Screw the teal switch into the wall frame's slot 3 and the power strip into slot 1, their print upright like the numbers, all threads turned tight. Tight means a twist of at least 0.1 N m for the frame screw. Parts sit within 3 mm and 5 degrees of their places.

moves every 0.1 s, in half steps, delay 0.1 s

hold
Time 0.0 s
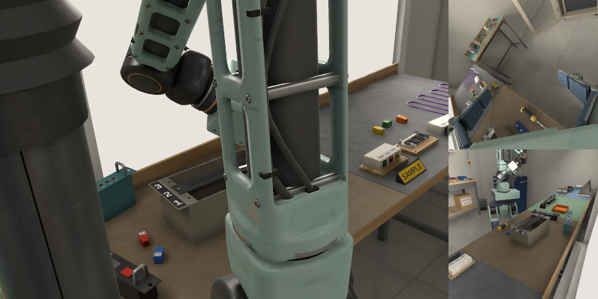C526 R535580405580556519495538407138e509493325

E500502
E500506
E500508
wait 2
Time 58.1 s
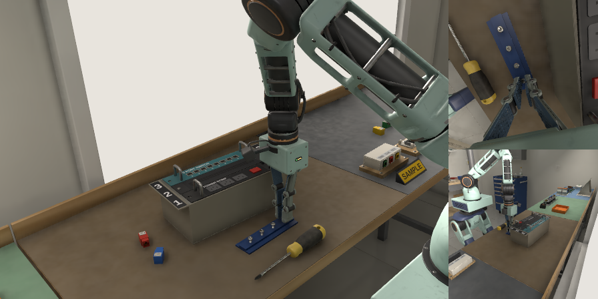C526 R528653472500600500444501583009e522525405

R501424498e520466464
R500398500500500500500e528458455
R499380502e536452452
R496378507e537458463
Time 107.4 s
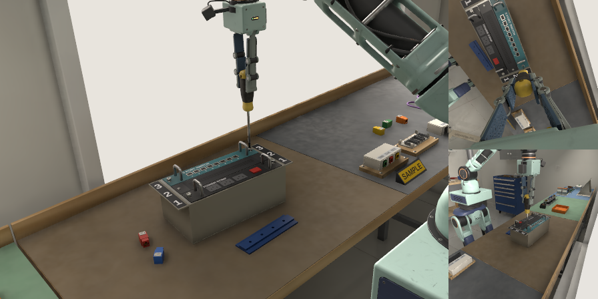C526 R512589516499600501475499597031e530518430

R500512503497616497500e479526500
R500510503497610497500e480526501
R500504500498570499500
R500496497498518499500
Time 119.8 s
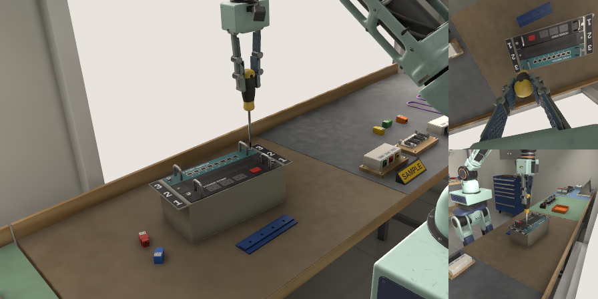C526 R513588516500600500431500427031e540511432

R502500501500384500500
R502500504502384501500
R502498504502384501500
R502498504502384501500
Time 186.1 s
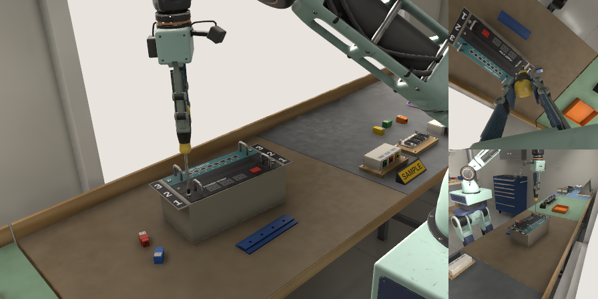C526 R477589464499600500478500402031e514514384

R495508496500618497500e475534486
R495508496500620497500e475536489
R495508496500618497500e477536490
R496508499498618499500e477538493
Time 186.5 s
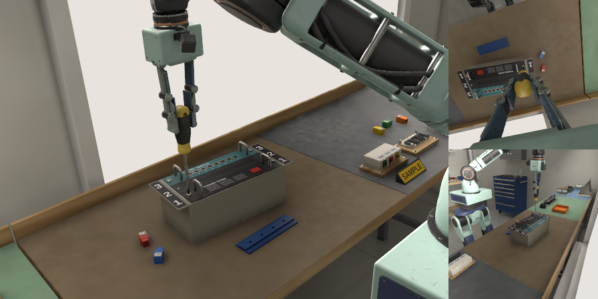C526 R476589464499600500411500455031e510520381

R494510500498618499500e479536497
R494510500500618497500e482534500
R494510500500618497500e482534500
R495510503498618499500e483534501
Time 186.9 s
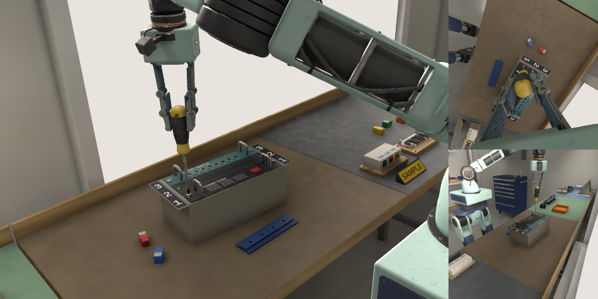C526 R475589464500600500413499550031e506527381

R496510505498616499500e485532505
R498510506498616499500e488530505
R499510504500618497500e487530502
R499508504500612497500e489526504
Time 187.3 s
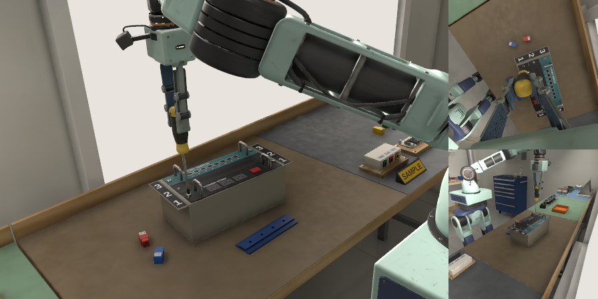C526 R475589465499600500472500596031e503533382

R500502503501568498500e493514502
R500494500500518500500
R500492497500456500500
R501496496500408500500e508482497
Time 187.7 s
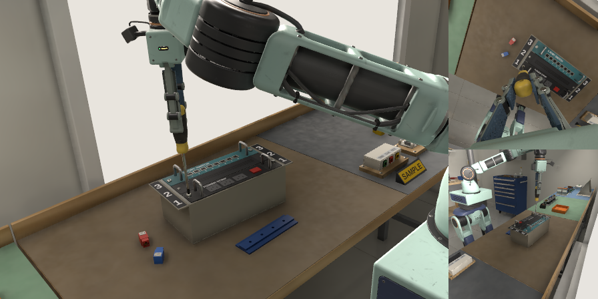C526 R475588465500600500498500600031e503533382

R500500494500388500500
R501498496500384500500e510478495
R504498495500384500500
R504500495499384502500
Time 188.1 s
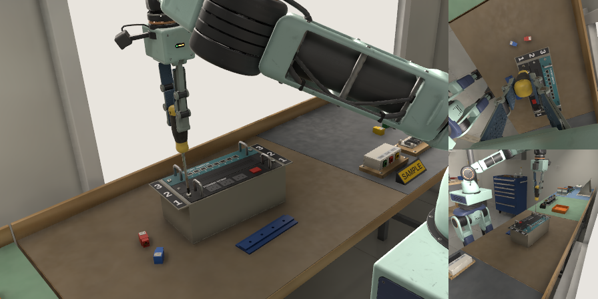C526 R475588464500600500423500564031e505528381

R504498495499384502500e514472499
R506498500500384500500
R506500500500382500500e517472502
R506500500500384500500
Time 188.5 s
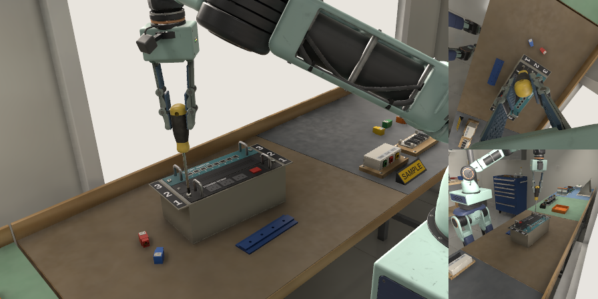C526 R476588464500600500402500481031e509521381

R506498502499386502500e520472507
R505498504499384502500
R505500504500384500500e519472511
R503498503502384501500
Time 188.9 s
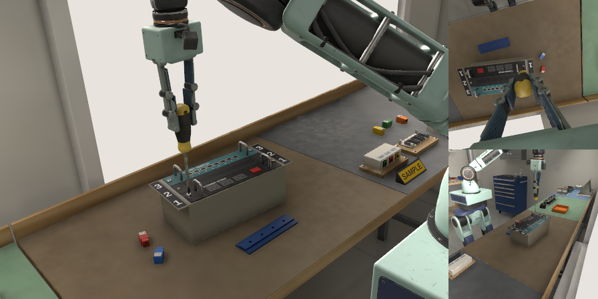C526 R477589464500600500452500413031e513515384

R502498504500384500500e521474515
R500498506500384500500
R499500507499384502500e520478520
R498498506499382502500
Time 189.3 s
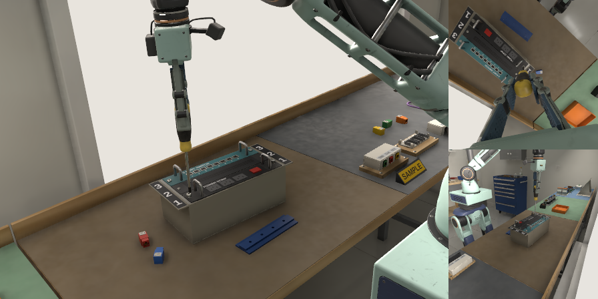C526 R477588465500600500536500407031e518509388

R498498506502384501500e521480518
R496500505502386501500
R496500502499384502500e520484520
R496498502499392502500
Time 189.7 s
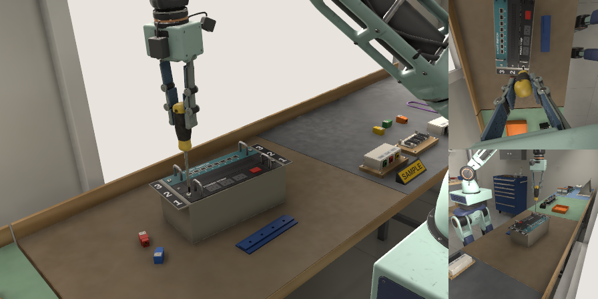C526 R477588466500600500595500468031e522505392

R497498500500432500500
R500498500502476501500
R498500499
hold
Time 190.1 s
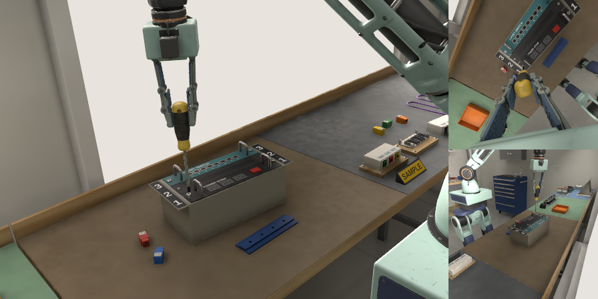C526 R476588466500600500600500498031e525504394

R500502500
R500508500498500499500
R501514498498508499500
R503510500500548500500e486510488
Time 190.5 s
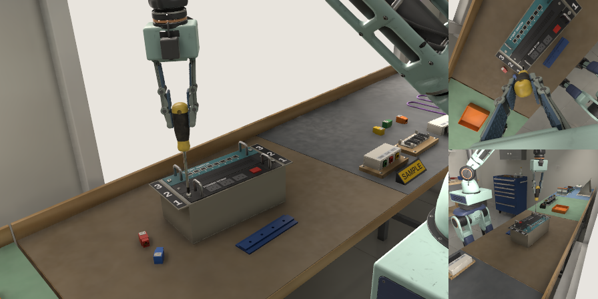C526 R476590466500600500600500498031e524504394

R504508498501592498500e480516477
R504508495500614497500e477520475
R504508495500618497500e477522475
R504508495500616497500e476524476
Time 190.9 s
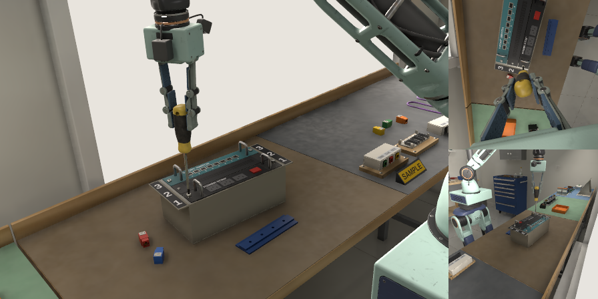C526 R477590466499600500577500436031e520508389

R502508494500618497500e476526476
R501508493500620497500e474528478
R498508493500618497500e473530479
R498508493500616497500e473532482
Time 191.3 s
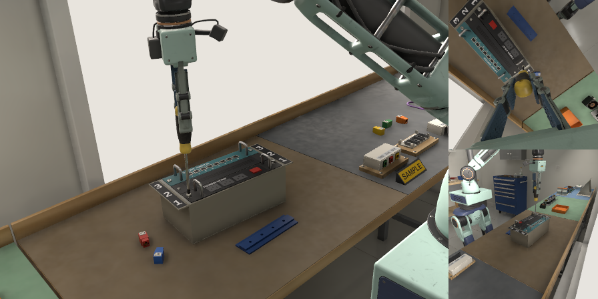C526 R477590465499600500489500401031e515512385

R497508495500618497500e475534483
R497508495500618497500e475534486
R495508496498618499500e475536489
R495510496498618499500e475536492
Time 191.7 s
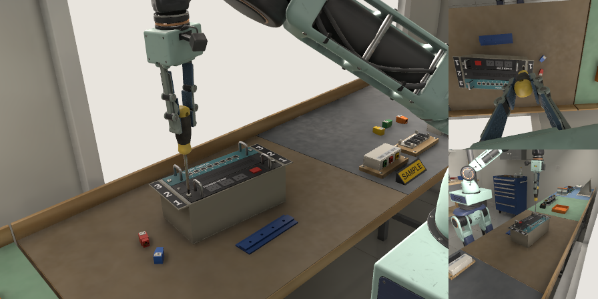C526 R477589464499600500416500445031e511519382

R494510498500618497500e478534495
R493510499500618497500e479536497
R494510500498618499500e480536499
R496510502498618499500e482534500
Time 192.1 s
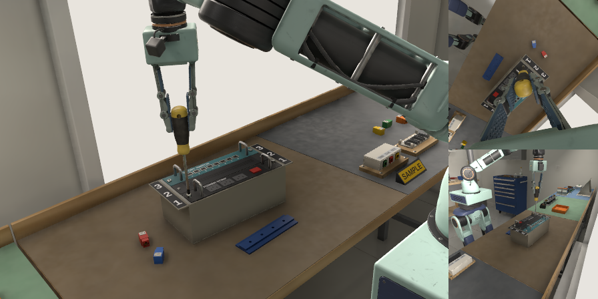C526 R476589464500600501402500518031e507526381

R495510503498618499500e483534501
R496510505500618497500e485532505
R496510505500618497500e487530502
R499510504498618499500e488530505
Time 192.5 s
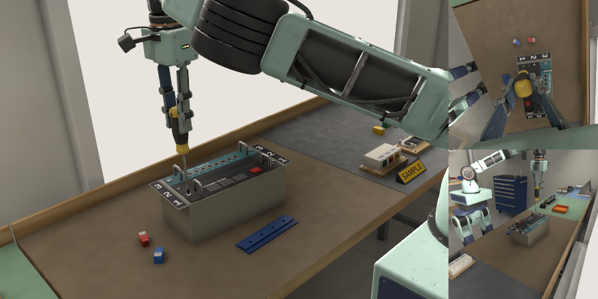C526 R475589464500600500452500588031e504532382

R500508506498610499500e489528504
R500502503500568497500
R498496499501516498500
R500494497500456500500
